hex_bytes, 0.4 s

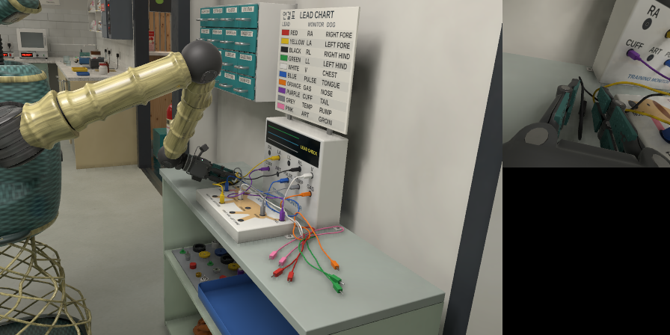R -60 523 1599, 92 36 14, 15 0 -99, 34. Base. Camera 1328, 1 29 96, 100 -4 0

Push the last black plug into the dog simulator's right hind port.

7927FB823800800800B2F800800800
